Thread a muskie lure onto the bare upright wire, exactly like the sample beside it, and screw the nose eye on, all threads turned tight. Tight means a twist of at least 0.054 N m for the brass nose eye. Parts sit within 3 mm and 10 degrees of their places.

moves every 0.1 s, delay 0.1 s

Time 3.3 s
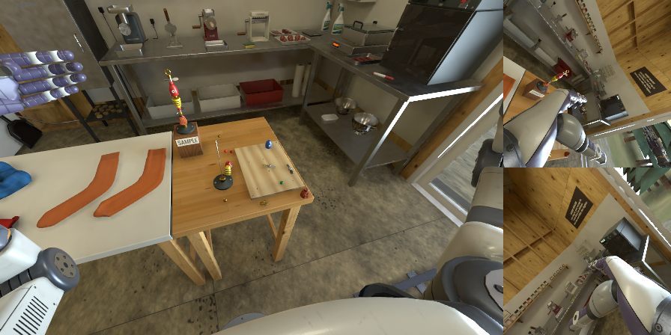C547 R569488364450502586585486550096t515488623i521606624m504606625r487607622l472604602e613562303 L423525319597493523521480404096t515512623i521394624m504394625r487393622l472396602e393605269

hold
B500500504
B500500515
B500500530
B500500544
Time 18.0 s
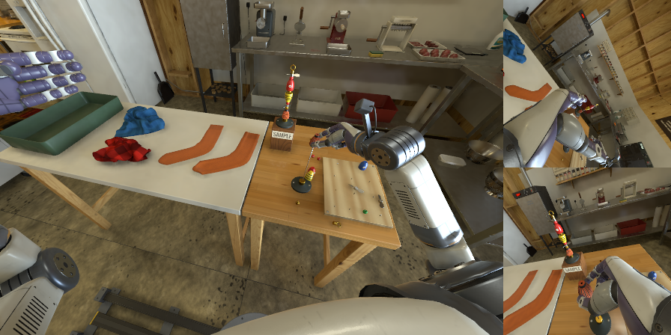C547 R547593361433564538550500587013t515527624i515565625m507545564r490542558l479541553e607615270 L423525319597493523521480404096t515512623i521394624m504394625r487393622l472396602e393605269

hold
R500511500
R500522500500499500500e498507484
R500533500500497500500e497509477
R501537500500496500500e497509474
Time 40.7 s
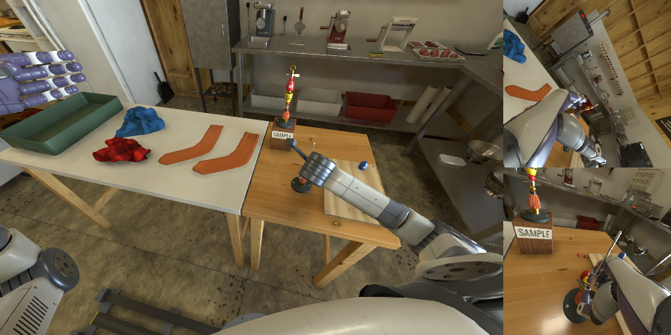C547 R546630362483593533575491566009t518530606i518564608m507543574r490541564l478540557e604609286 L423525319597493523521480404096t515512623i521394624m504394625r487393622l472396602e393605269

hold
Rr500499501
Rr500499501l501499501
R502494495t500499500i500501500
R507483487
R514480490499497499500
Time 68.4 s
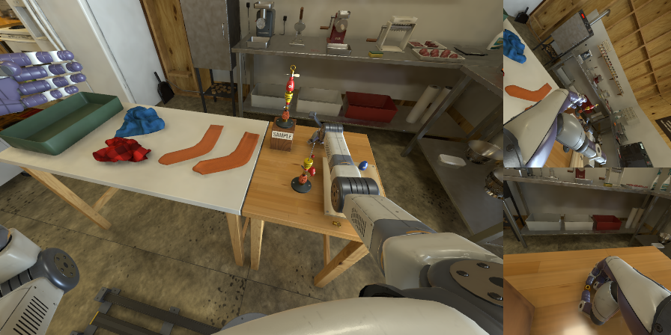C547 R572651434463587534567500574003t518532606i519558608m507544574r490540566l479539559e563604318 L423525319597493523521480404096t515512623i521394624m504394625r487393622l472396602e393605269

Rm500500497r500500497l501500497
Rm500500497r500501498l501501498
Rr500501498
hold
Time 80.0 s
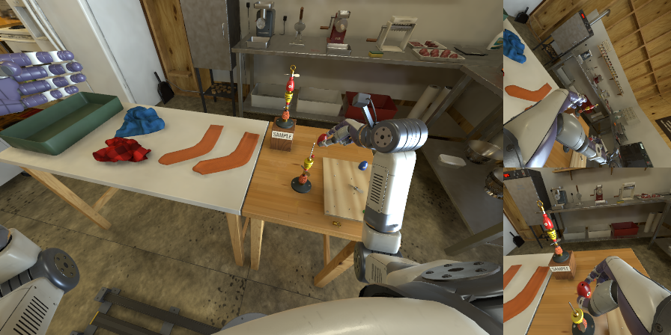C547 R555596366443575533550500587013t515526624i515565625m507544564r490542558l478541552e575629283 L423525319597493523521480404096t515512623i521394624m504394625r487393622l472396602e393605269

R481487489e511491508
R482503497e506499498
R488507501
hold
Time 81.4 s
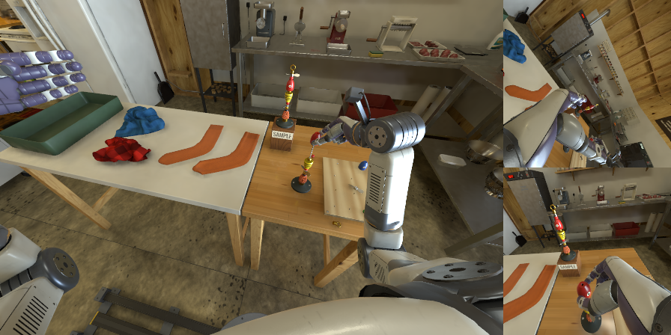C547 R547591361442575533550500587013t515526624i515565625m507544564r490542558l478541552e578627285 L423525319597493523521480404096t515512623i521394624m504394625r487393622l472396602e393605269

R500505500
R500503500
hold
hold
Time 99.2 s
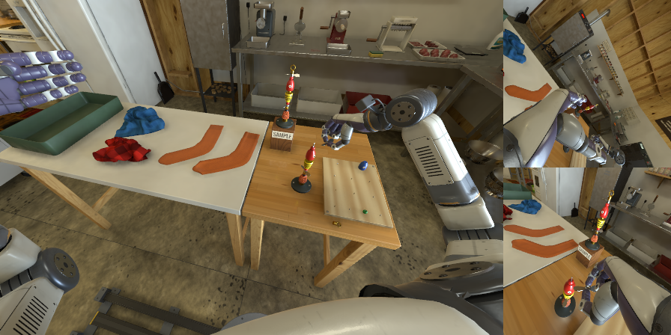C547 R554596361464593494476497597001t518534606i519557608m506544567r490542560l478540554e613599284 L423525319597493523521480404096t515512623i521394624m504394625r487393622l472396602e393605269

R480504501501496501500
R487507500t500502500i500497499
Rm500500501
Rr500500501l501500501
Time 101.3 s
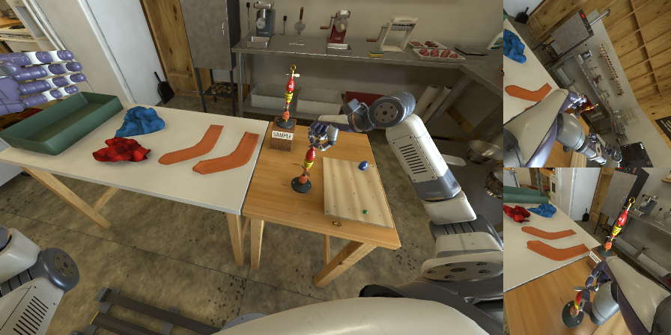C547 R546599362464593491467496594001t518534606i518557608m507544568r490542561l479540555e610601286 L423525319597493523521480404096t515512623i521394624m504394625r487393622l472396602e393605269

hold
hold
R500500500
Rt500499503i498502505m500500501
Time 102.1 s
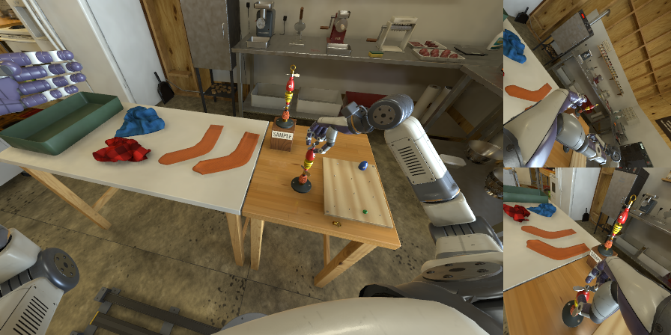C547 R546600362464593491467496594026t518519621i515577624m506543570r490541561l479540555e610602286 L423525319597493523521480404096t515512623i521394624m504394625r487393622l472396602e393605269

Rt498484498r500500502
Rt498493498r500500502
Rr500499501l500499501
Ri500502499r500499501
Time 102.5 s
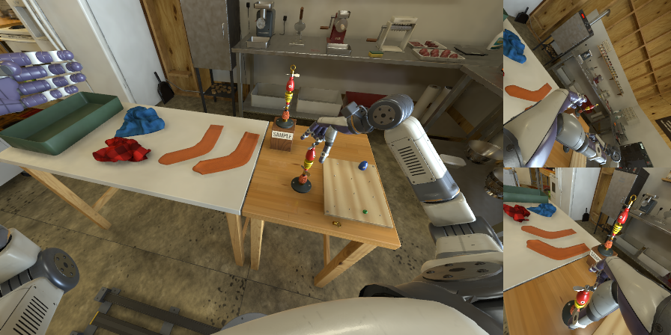C547 R546600362464593491467496594068t516490624i515603625m506543574r490541564l479540558e610602286 L423525319597493523521480404096t515512623i521394624m504394625r487393622l472396602e393605269

Rr500499501
hold
Rl501500501
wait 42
R505485501t500504501i499498500
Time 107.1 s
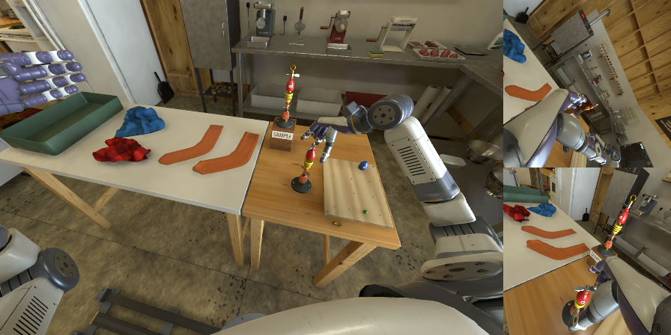C547 R546600362464593491467496594069t515488623i516602625m506543575r490540566l479539560e610602286 L423525319597493523521480404096t515512623i521394624m504394625r487393622l472396602e393605269

R510472502501497500500t500518501i499489500
R512471499504489500500t500517501
R509481494507480500500t500513500i500493499
R507491490510472500500t500514500i500491499
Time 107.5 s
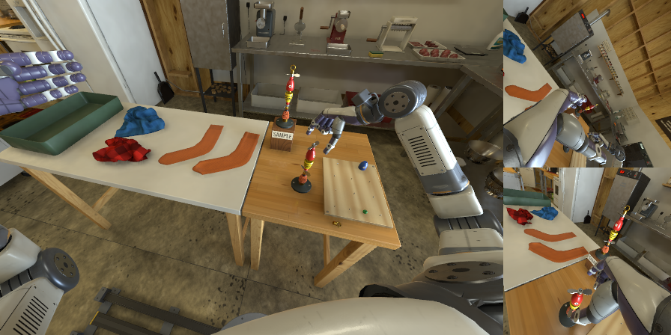C547 R549592362464593491461494592049t515503624i515591626m506543575r490540566l479539560e611598288 L423525319597493523521480404096t515512623i521394624m504394625r487393622l472396602e393605269

R506497488511467500500t500514500i500488500
R506502486511465501500t500513500i500488500
R507504485512465501500t500510500i500488500e493507503
R507508484512465500500t500508500i500488500
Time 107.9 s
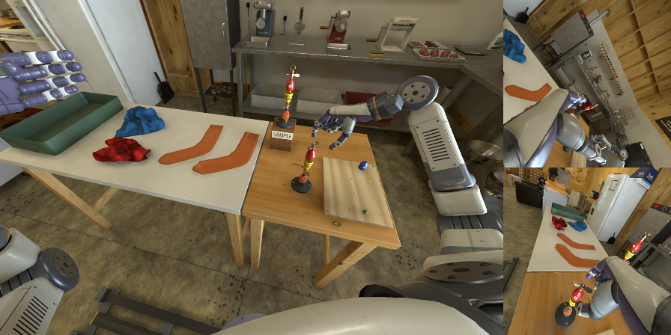C547 R551590357468594490426482565028t515518624i515579625m506543575r490540566l479539560e611598288 L423525319597493523521480404096t515512623i521394624m504394625r487393622l472396602e393605269

R507510483512465500500t500508500i500489500
R508513482512464500500t501500500i501497500m500500499l500500499e501498500
R508516480512465500500t501504499i501494499m500500497r500500497l500500498e512487495
R509520479512465500500t500499500i500498500m499500500r499500500l499500500e520479491
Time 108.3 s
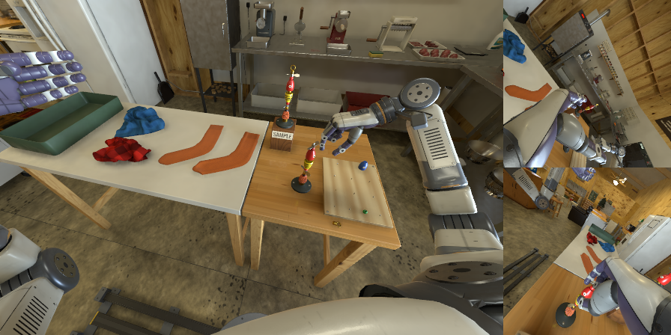C547 R555594350472596492405474518013t515527624i515567625m507543574r490540566l479539560e610600289 L423525319597493523521480404096t515512623i521394624m504394625r487393622l472396602e393605269

R510523478512465500500t500504499i500495499m500500499r500500499l500500499e521475490
R511525477512465500500t499502500i499500500m500500501r500500501l500500501e519474491
R511527476512465500500t500502500i500498500l501500500e518473491
R511531474512465500500i500501501r500500501l500500501e515477491
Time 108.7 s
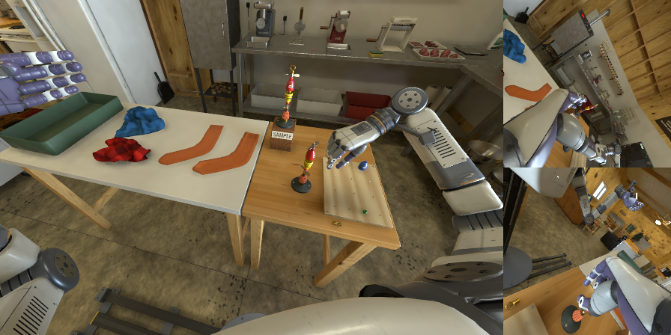C547 R559603342476597496409476466009t515529624i515563625m506543573r490540565l478539559e617591285 L423525319597493523521480404096t515512623i521394624m504394625r487393622l472396602e393605269

R512534474512465500500t500502500i500497500l501500500e512481491
R512536473512465500500t500500501i500501500e511482491
R513539472512465500500e510482491
R513542471511465500500e509487489
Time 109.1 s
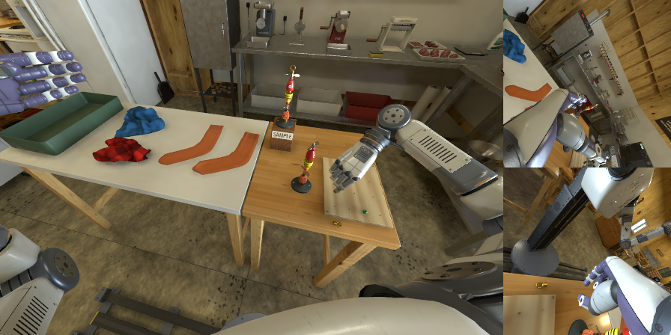C547 R563615332476597501432484428008t515530624i515562625m506543574r490540566l479539559e623582281 L423525319597493523521480404096t515512623i521394624m504394625r487393622l472396602e393605269

R513544472511467500500e507493488
R508541480508477500500
R503534489504487500500
R500521496
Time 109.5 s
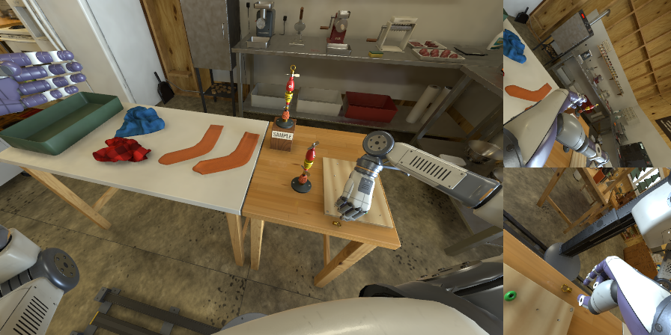C547 R568632321475597505473498404009t515529625i516564625m506543574r490540566l479539559e626579277 L423525319597493523521480404096t515512623i521394624m504394625r487393622l472396602e393605269

R500508499501498500500
hold
hold
hold
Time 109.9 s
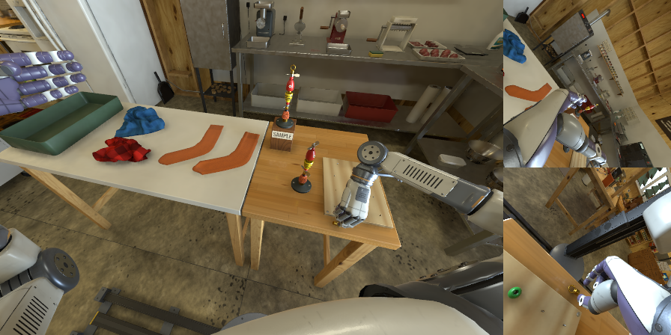C547 R568639319475597505480500402009t515529625i516564625m506543574r490540566l479539559e625581276 L423525319597493523521480404096t515512623i521394624m504394625r487393622l472396602e393605269

R498510501
R496519501
R496520500
R497514500
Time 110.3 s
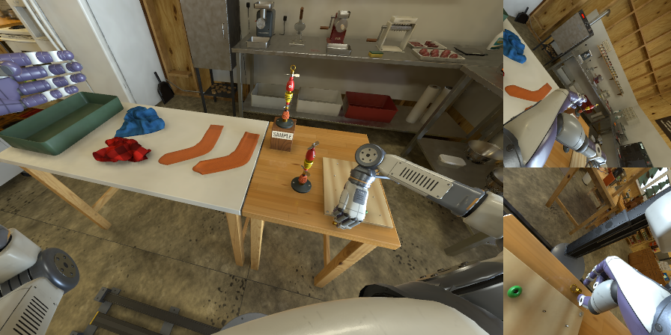C547 R567643319474597505480500402009t515529625i516564625m506543574r490540566l479539559e624584276 L423525319597493523521480404096t515512623i521394624m504394625r487393622l472396602e393605269

R499508500
hold
hold
Rt500506499i500496500
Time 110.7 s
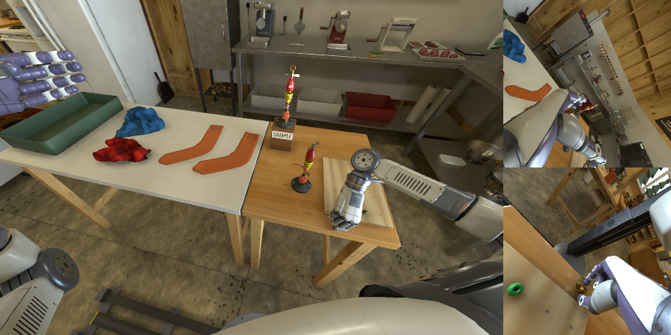C547 R567646320474597506480501402009t515529625i515564625m506543574r490540566l479539559e623586277 L423525319597493523521480404096t515512623i521394624m504394625r487393622l472396602e393605269

Rt500506500
Ri500495500
Rt500504500i501494500
Rt500505500i501494500
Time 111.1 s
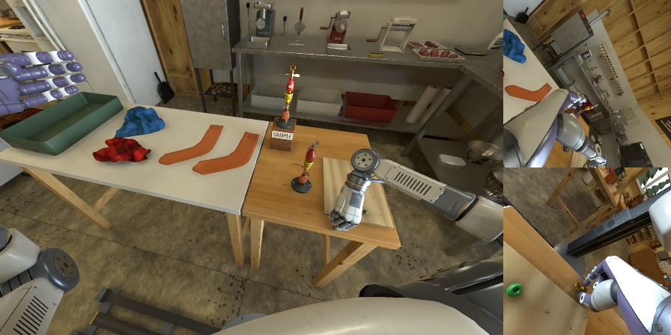C547 R567646319474597505480500402003t515534625i515562626m506543574r490540566l479539559e623586277 L423525319597493523521480404096t515512623i521394624m504394625r487393622l472396602e393605269

Rt500505500i501492500
Rt500501500i501495499
Rt501505498i502491497m500500499r500500499l500500499
Rt501506497m500500497r500500497l500500498
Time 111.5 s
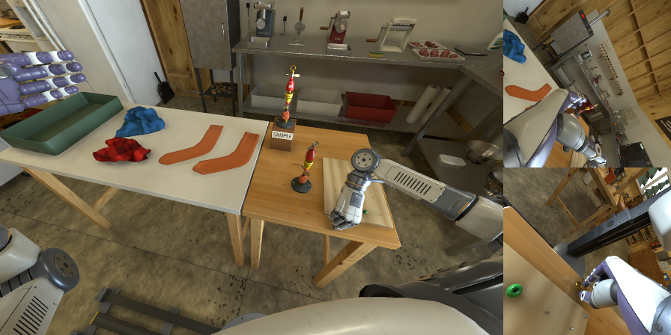C547 R567646319474597505480500402000t515537625i515560627m506543574r490540566l479539559e624586277 L423525319597493523521480404096t515512623i521394624m504394625r487393622l472396602e393605269

Rt501508498i502489497l500500497
Rm500500497r500500497
Rm500500497r500500497l500500498
Rm500500497l500501498
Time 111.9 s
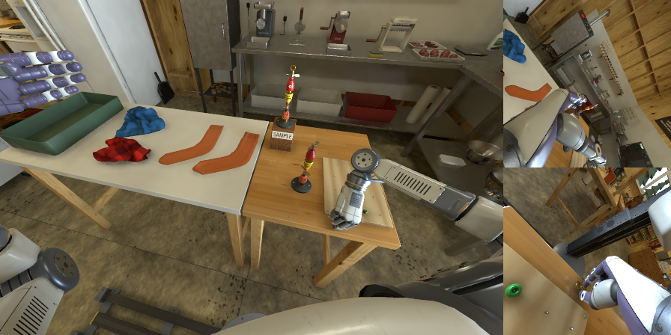C547 R567646319474597505480500402000t515538625i516559627m506543571r490540563l479539556e624586277 L423525319597493523521480404096t515512623i521394624m504394625r487393622l472396602e393605269

R500503501
Rm500501498r500501498l500501498
R500502501
R500501501
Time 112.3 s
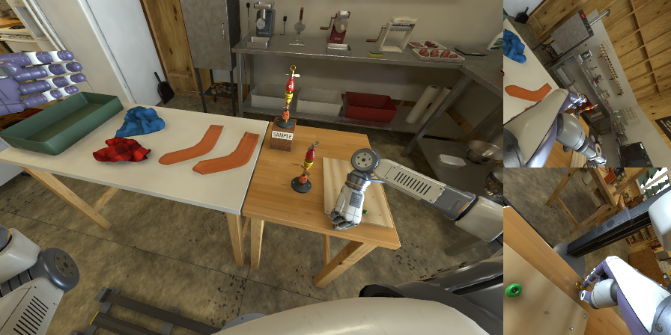C547 R567646319474597505480500402000t515538625i516559627m506544568r490540560l478540554e624586277 L423525319597493523521480404096t515512623i521394624m504394625r487393622l472396602e393605269

hold
R500500501
R500499501
R500498501
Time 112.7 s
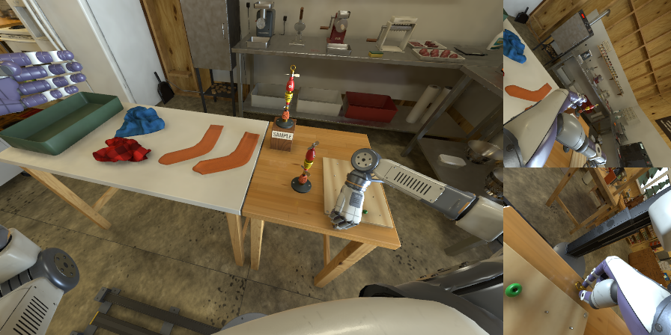C547 R566646319474597505480500402000t515537625i516558627m506545567r490541559l478541553e623586277 L423525319597493523521480404096t515512623i521394624m504394625r487393622l472396602e393605269

R500497501
R500497500t501506498i500494498r500501500l500500501
Rr500501501
Rm500499501
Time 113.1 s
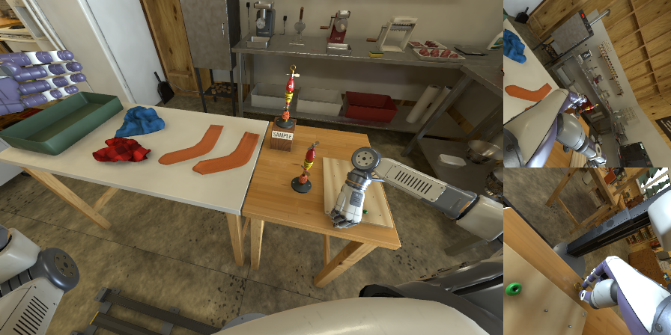C547 R566645319475597505480500402000t515538625i516557626m506544567r490541559l478541553e624586277 L423525319597493523521480404096t515512623i521394624m504394625r487393622l472396602e393605269

Rl501500501
hold
R499500501500502500500
R490500503500508500500
R481499505499515500500
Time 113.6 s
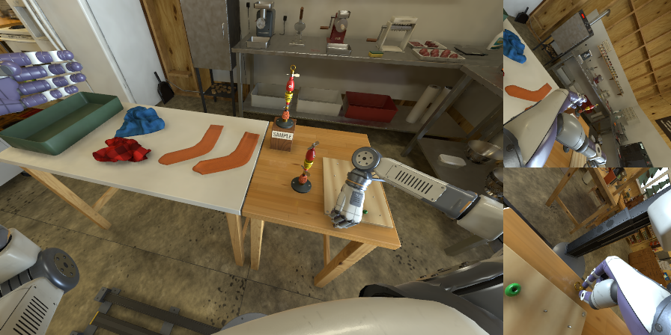C547 R566645320475597506479500402000t515537625i516557626m506544568r490542560l479541555e624585276 L423525319597493523521480404096t515512623i521394624m504394625r487393622l472396602e393605269

R475499507500519500500
R475499508500520500500
R476500509500521500500
R477500511500522500500
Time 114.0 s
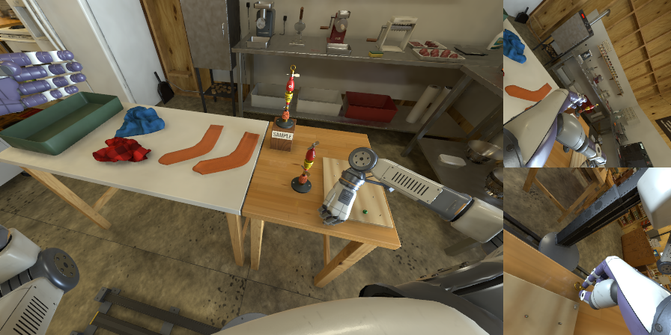C547 R558644322477597511457500410000t515537625i516557626m506544568r490542560l479541555e622589276 L423525319597493523521480404096t515512623i521394624m504394625r487393622l472396602e393605269

R479500512500522500500
R480500513500522501500
R483501513501521501500
R486501512501518500500
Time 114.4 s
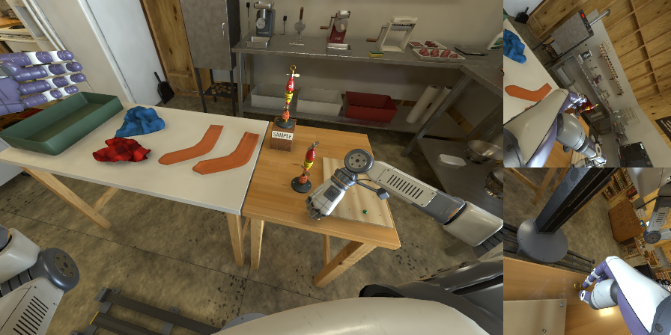C547 R549645327482597517431500428000t515537625i516557626m506544568r490542560l479541555e621592276 L423525319597493523521480404096t515512623i521394624m504394625r487393622l472396602e393605269

R491502508500511500500
R496502504500505500500
hold
R500501500
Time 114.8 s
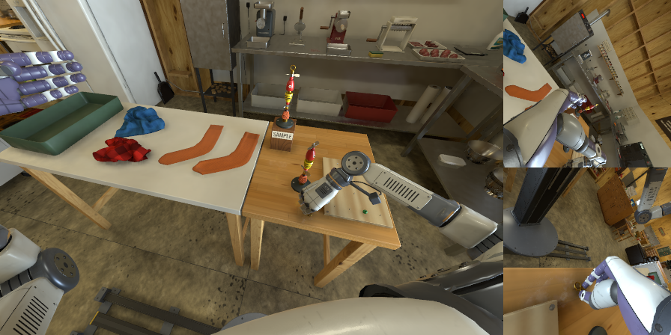C547 R545645331485597520419500441000t515537625i516557626m506544568r490542560l479541555e620595276 L423525319597493523521480404096t515512623i521394624m504394625r487393622l472396602e393605269

hold
hold
Rt501505498i500497499
Rt501494502i499510502m500500501r500499501
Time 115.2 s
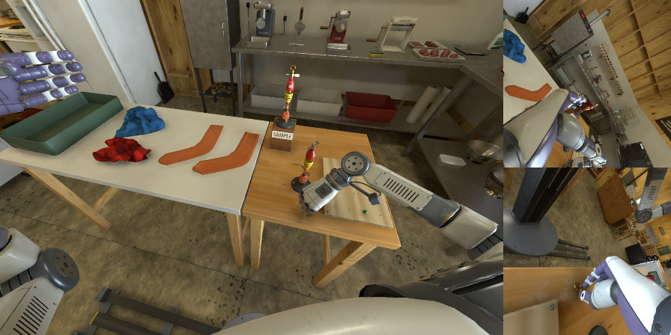C547 R545645331485597521419500441000t515537625i516557626m506544568r490542560l479541555e620595276 L423525319597493523521480404096t515512623i521394624m504394625r487393622l472396602e393605269

Rt500474503i498528502m500500502r500500502l500499501
Rt499463501i498539499m500500502r500498503l500499502
Rt500461497i500532496m500500502r500498503l500499504
Rt500473495m500500502r500499503
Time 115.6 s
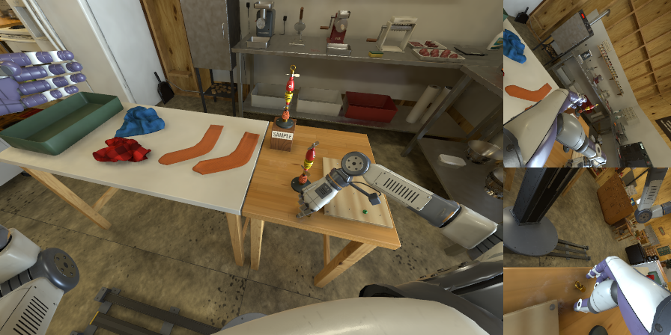C547 R545645331485597521419500441034t515515628i514584628m507544570r490541562l479540556e620595276 L423525319597493523521480404096t515512623i521394624m504394625r487393622l472396602e393605269

Ri501511497m500500504
Rl500500501
Rr500501501
hold
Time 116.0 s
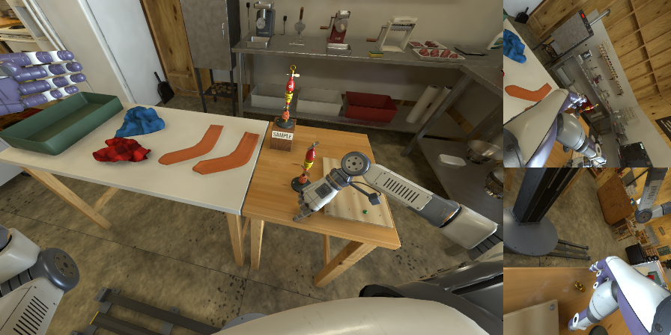C547 R545645331485597521419500441070t515488623i515603624m507543573r490540565l479539559e620595276 L423525319597493523521480404096t515512623i521394624m504394625r487393622l472396602e393605269

hold
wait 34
R500500499502500502500t500504501i500498501
R500500499504500503500t500516501i500489502
R501500499505500503500t500517498i500489502
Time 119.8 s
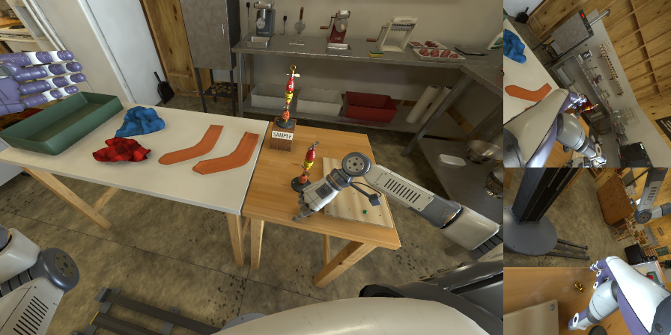C547 R545645331484596522419500441068t515490623i515604624m506544574r491541566l479539559e620594275 L423525319597493523521480404096t515512623i521394624m504394625r487393622l472396602e393605269

R501499500505500504500t500514494i500487498
R500500499505500504500t500512486i500489492
R500500499505500504500t501510486i501488485
R500500499505500503500t501511489i501490485
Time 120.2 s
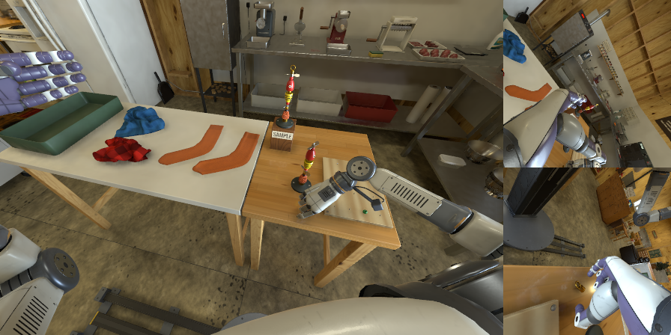C547 R545645331479593529419500441037t515512614i515585620m506544574r491541566l479539559e622593272 L423525319597493523521480404096t515512623i521394624m504394625r487393622l472396602e393605269

R500500499505501503500t501512495i501490491
R500500500505500504500t501512498i501490496
R500500499505500504500i501490499
R500500499505500504500t500497500i500499499
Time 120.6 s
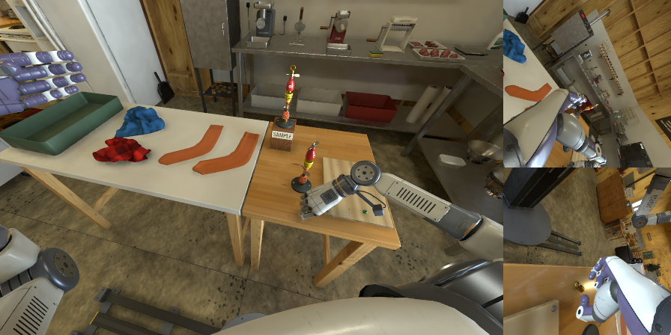C547 R545645331475590535419500441019t516524606i516573608m506544574r491541566l479539559e624592268 L423525319597493523521480404096t515512623i521394624m504394625r487393622l472396602e393605269

R500500499505500503500t500497499i500499499m500500497r499500498l500500498
Rt500499500i500496500m500500501r499500500l501500500
Rt500502500i500496501m500500501r500500501l500500501
Rt500504501i500496501
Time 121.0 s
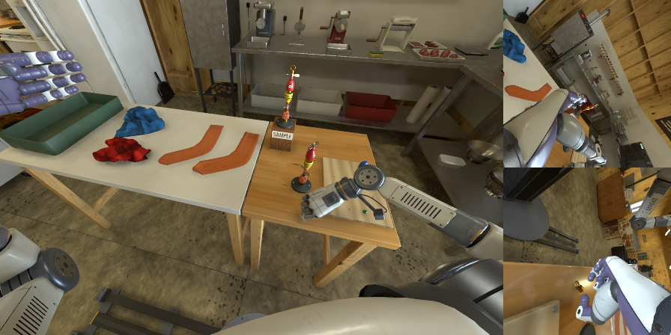C547 R545645331471587540419500441015t517525606i517567607m507543573r490540565l479539559e624592265 L423525319597493523521480404096t515512623i521394624m504394625r487393622l472396602e393605269

Rt500501500i500499500
Rt501503499i501497498m500500498r500500498l501500498
R499504501t500499499i500498499m499500500r500499500l501500500
R496510504t500501499i500497499m500500498r500500498l500500498
